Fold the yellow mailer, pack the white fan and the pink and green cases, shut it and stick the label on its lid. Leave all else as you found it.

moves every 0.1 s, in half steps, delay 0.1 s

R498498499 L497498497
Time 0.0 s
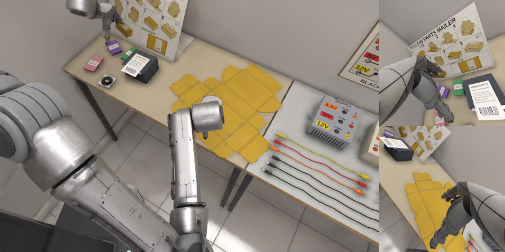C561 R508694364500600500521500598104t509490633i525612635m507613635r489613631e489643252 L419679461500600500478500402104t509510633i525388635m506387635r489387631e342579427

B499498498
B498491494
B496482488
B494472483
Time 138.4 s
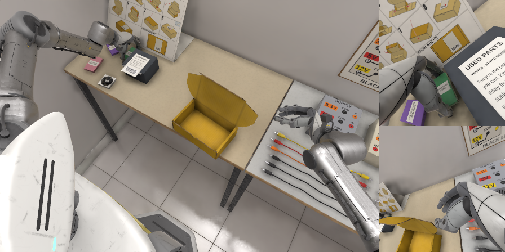C561 R568681360423548543560531574024t515531634i525571635m507571635r489543572e591636230 L424731480500600500443500418087t510501634i526398636m507397635r489456572e376627398

Lt500502500m500505500
Lt500497500i500501500m500501500
Lt500488501i499505500m500503500r500500498
Lt501481501i499508501m500506500r500500497
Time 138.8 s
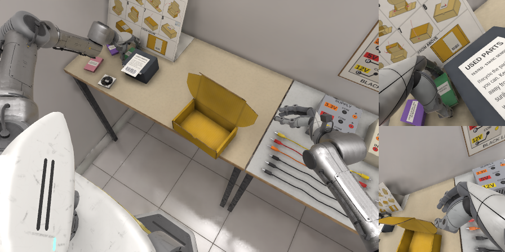C561 R568681360423548543560531574024t515531634i525571635m507571635r489543572e591636230 L424731480500600500443500418086t510501634i526399636m507399635r489456572e375627398

Lt500481501i499508501m500508500r500500497
Lt500481501i500510501m500510500r500500497
Lt500482500r500500497
Lt500482500r500500497
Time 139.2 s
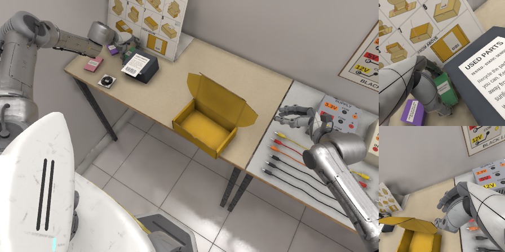C561 R568681359423548543560531574024t515531634i525571635m507571635r489543572e591636230 L424731480500600500443500418083t511498634i526399636m507399635r489456568e375627398

Lt500482500r500500497
L499492496t500482500r500499497
L499454498t500482500r500499497
L501410498t500482500i499509500r500499497
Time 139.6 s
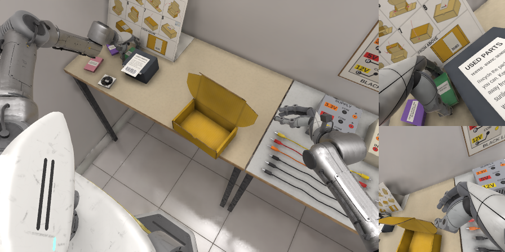C561 R568682360423548543560531574024t515531634i525571635m507571635r489543572e591636230 L423730480500600500443500418083t511499634i526400636m507399635r489455564e375627398

L505388491500502500500t500482500
L508392480500506500500t500481500r500499498
L527422454498518501500t500481500
L545456426498530501500t500481500r500499499
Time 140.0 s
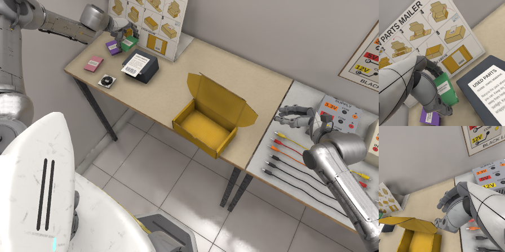C561 R568681359423548543560531574024t515531634i525571635m507571635r489543572e591636230 L425709477500600501440501420083t510499634i526400635m507400636r489454561e373608397

L556482410498536499500t500481500
L558494405498538499500t500481501
L559498403498540499500t500481501
L559496403498540499500t500481500
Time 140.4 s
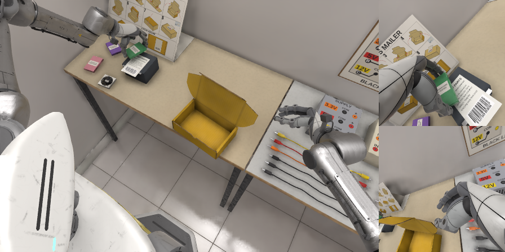C561 R568681360423548543560531574024t515531634i525571635m507571635r489543572e591636230 L437706459500600501421500438083t510499634i526400635m507400636r489454560e369601394

L561496403498540499500t500481500
L561496403498538499500t500481500
L561496403498538499500t500481500
L561496403498540499500t500481500
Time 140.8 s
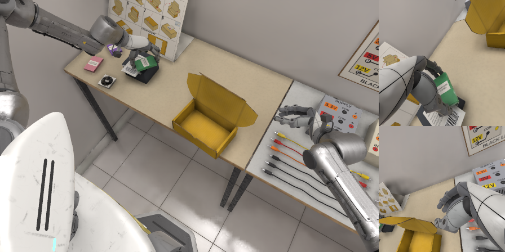C561 R568681360423548543560531574024t515531634i525571635m507571635r489543572e591636230 L449705439500600501407500462083t510499634i526400635m507400636r489454560e369599394

L561496403498540499500t500481500
L558498405498538499500t500481500
L560498405498538499500t500481500
L561496410498538499500t500481500
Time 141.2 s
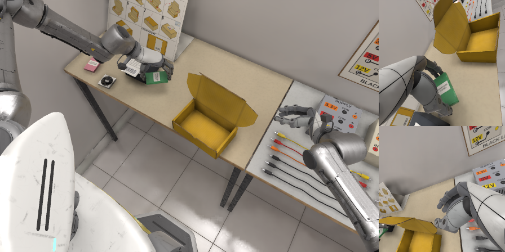C561 R568681359423548543560531574024t515531634i525571635m507571635r489543572e591636230 L462705419500600501401500490083t511499634i526400635m507400636r489454560e374597395

L568496414498538499500t500481500
L573498418498538499500t500481500
L578498421500538500500t500481500
L579498424500538500500t500481500
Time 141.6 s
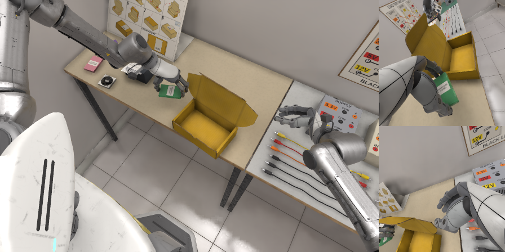C561 R568681359423548543560531574024t515531634i525571635m507571635r489543572e591636230 L477705401500600500402500518083t511499634i526400635m507400636r489454560e387596397

L578498423498538499500t500482500
L578496423498538499500t500481500
L579496426501538498500t500481500
L577502425501536498500t500481501e592520492
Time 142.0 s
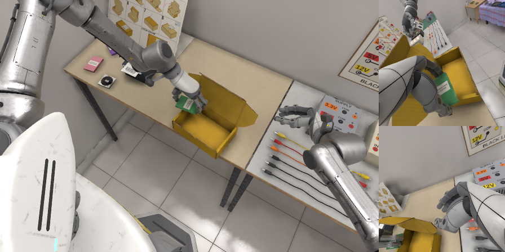C561 R568682359423548543560531574024t515531634i525571635m507571635r489543572e591636230 L494705386499600500411499545083t511499634i526400635m507400636r489454560e406596398

L565528436498530499500t500481501e583544494
L549556450498524499500t500481500e573560495
L525584474501514498500t500481500m499509499e548582500
L507594492t500481500
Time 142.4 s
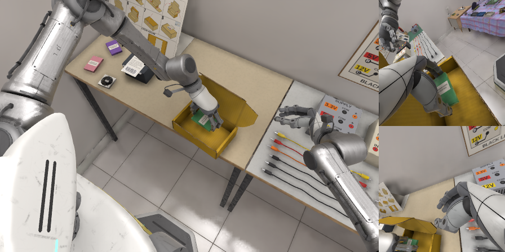C561 R569682359423548543560531574024t515531634i525571635m507571635r489543572e591636230 L508713373499600500422499563083t510499634i526400635m507400636r489454560e424603396

L496574499t500482500
L494544500t500481500
L496528499t500481501
L498524499t500481501
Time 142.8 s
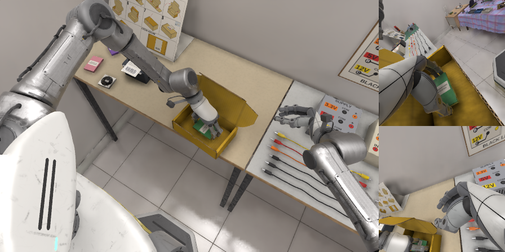C561 R568681359423548543560531574024t515531634i525571635m507571635r489543572e591636230 L508727373500600500423500563083t510499634i526400635m507400635r489454560e427617397

L498516501t500481501
Lt500481500
Lt500481500
Lt500481500
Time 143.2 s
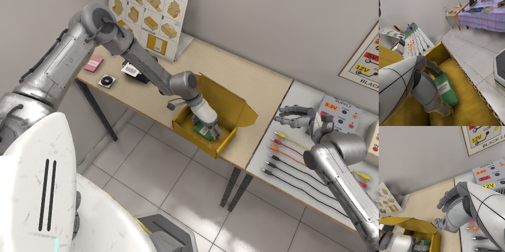C561 R569682359423548543560531574024t515531634i525571635m507571635r489543572e591636230 L508730373500600500422500563083t510499634i526400635m507400635r489454560e428620397

Lt500481500
R496498499 Lt499481500
L496498499t499481500
L496498501t499481500
Lt499481500
Lt499481500
L496498499t499481500
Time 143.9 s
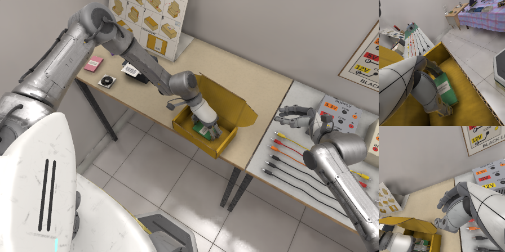C561 R568682359423548543560531574024t515531634i525571635m507571635r489543572e591636230 L508730373500600500422500563083t510499634i526400635m507400635r489454560e427620397

Lt499481500
Lt499491501i500504501m500505500
Lt500500501i500501500m500501500
Lt500501500i500499500m500499500
hold
Lt500499500i500498500m500498500
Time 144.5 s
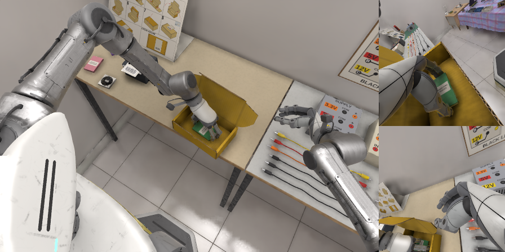C561 R568682359423548543560531574024t515531634i525571635m507571635r489543572e591636230 L507730373500600500422500563086t510501634i526400635m507399635r489454560e427620397

Lt500501500
Lt499504500i500495500m500495500r500500501
Lt499505500i500495500m500495500r500502505
Lt500502500r500503507
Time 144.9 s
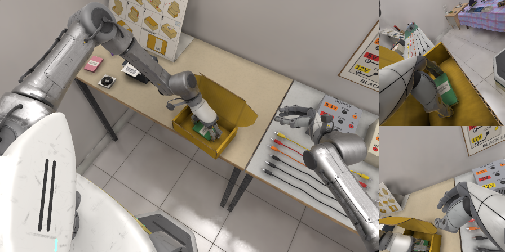C561 R568682359423548543560531574024t515531634i525571635m507571635r489543572e591636230 L507730373500600500422500563090t510503634i526396635m507396635r489454560e427620397

Lr500503507
L498474499r500501506
L498428499
L498394499
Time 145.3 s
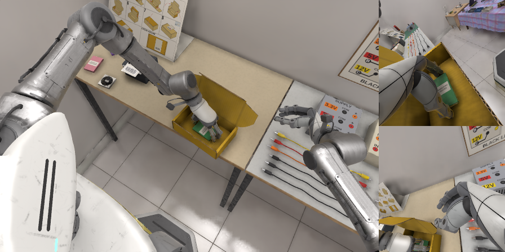C561 R568682359423548543560531574024t515531634i525571635m507571635r489543572e591636230 L507729373500600500422500563096t510505634i526393635m507393635r489457569e427619397

L497386497r500500501
L477410514498492501500t500503500i500498500m500498500
L444456540498478501500
L420490557498468499500m500498500
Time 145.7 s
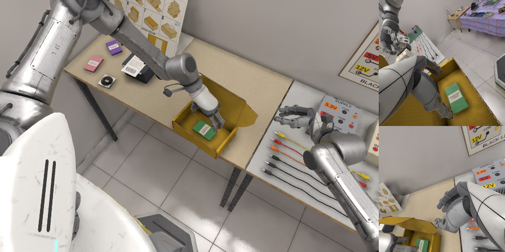C561 R569681359423547543560531574024t515531634i525571635m507571635r489543572e591636230 L506707374500600501421500561097t509506634i526392635m507392635r489457571e423600396

L409500565500464500500
L410500563500464500500
L411500559499464502500
L413498559499464502500
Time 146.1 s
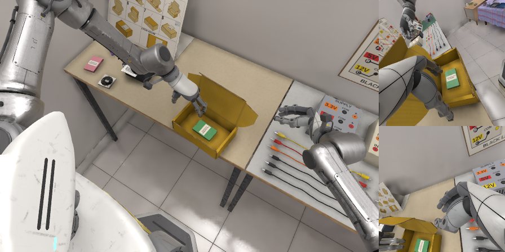C561 R568681360423548543560531574024t515531634i525571635m507571635r489543572e591636230 L489706387501600500408501540101t509508634i526391635m507390635r489457571e402598399

L415498560500464500500
L413500559500464500500
L411500561502464501500
L413498561502466501500
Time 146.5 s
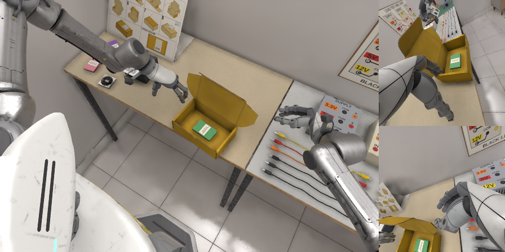C561 R568682359423548543560531574024t515531634i525571635m507571635r489543572e591636230 L471706400500600500401500514101t509507634i526391635m507390635r489457571e381598397

L413498561500464500500
L415498560499464502500
L415498560501464502500
L415498560502464501500
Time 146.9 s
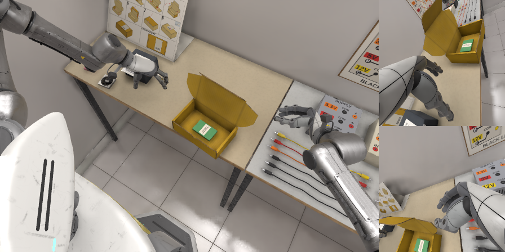C561 R568681359423548543560531574024t515531634i525571635m507571635r489543572e591636230 L452706413500600500401500487101t509507634i526391635m507390635r489457571e364598392

L413500561500464500500
L413500561500464500500
L416498558502464501500
L416498558502464501500
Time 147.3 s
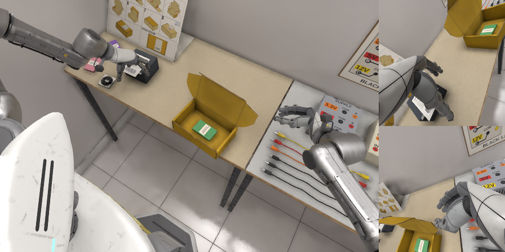C561 R568681359423548543560531574024t515531634i525571635m507571635r489543572e591636230 L434706426500600500408500461101t509507634i526391635m507390635r489457571e352599386

L415498560502464501500
L415498560499464502500
L415498560500464500500
L415498560502464501500
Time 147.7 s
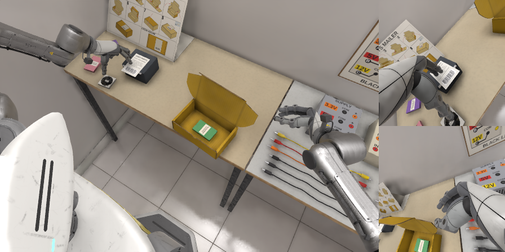C561 R568681359423548543560531574024t515531634i525571635m507571635r489543572e591636230 L415706440500600499421500438101t509507634i526391635m507390635r489457571e344599381

L413498559502464501500
L416496558501466502500
L415496560501464502500
L415496560502464501500
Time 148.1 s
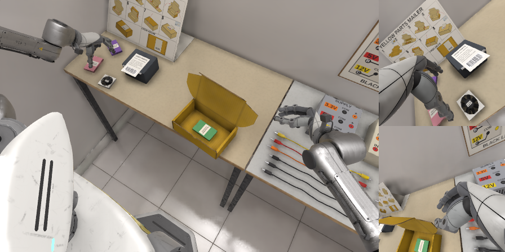C561 R568681360423548543560531574024t515531634i525571635m507571635r489543572e591636230 L397706453500600499440500420101t509507634i526391635m507390635r489457571e341600379

L415498560502464501500
L434498545501472502500
L468498522501486502500
hold
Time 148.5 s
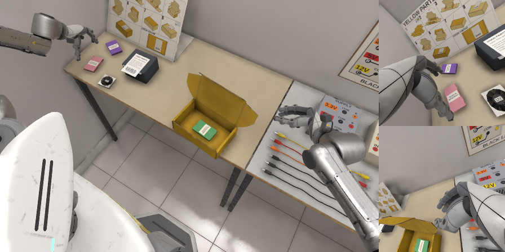C561 R568681360423548543560531574024t515531634i525571635m507571635r489543572e591636230 L380706465501600499461500408101t509507634i526391635m507390635r489457571e342601379

hold
L501496496
L501516498
L504548501
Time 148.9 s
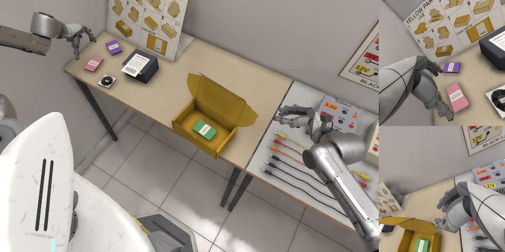C561 R568681360423548543560531574024t515531634i525571635m507571635r489543572e591636230 L379706466500600500463500407101t509507634i526391635m507390635r489457571e342601379

L505574504
L503582503
L502572501
L501550498
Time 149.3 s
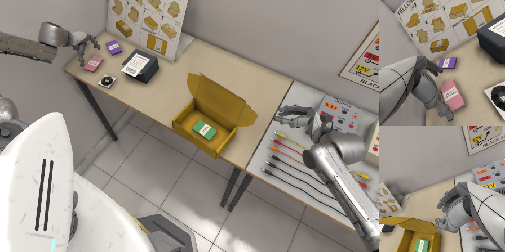C561 R568682360423548543560531574024t515531634i525571635m507571635r489543572e591636230 L380720467500600499463499407101t509508634i526391635m507390635r489457571e342613382

L501536496
L501532496
L499524498
L501510498
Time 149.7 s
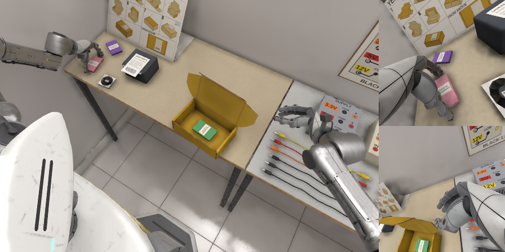C561 R568681359423548543560531574024t515531634i525571635m507571635r489543572e591636230 L380730467500600500463500407101t509508634i526391635m507390635r489457571e341623382

hold
L501498498
Lt500497500i500504500m500504500
Lt501496500i500505500m500505500
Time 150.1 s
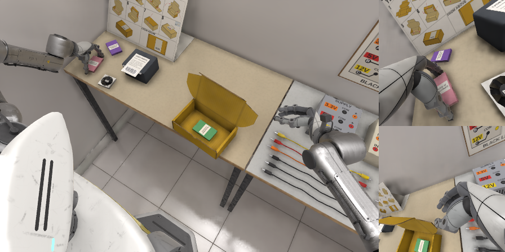C561 R568681360423548543560531574024t515531634i525571635m507571635r489543572e591636230 L380731467500600500463500407100t509507634i526391635m507390635r489457571e341625382

Lt501496500i500505500m500505500
Lt501497500i500505500m500505500
Lt501496500i500505500m500505500
Lt501496500i500505500m500505500
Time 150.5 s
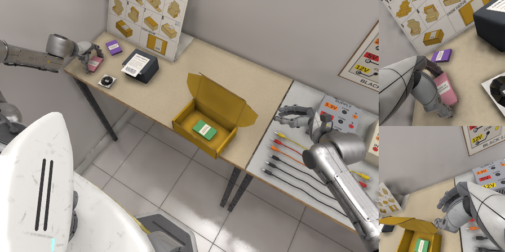C561 R568681360423548543560531574024t515531634i525571635m507571635r489543572e591636230 L380731467500600500463500407088t510502634i526398635m507397635r489457571e341625382

Lt500499500i499500500m500505500
Lt500501500i500499500m500501500
Lt500493501i500503500m500502500
Lt501484501i500508501m500505500r500500497
Lt501479501i499510501m500508500
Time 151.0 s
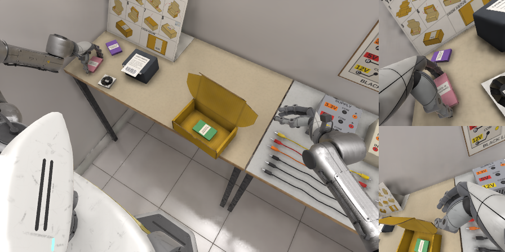C561 R568681360423548543560531574024t515531634i525571635m507571635r489543572e591636230 L380731467500600500463500407086t510502634i526400635m507400635r489457571e341625382

Lt500481501m500509500r500500497
Lt500482500r500500497
Lt500482500r500500497
Lt500482500r500500497
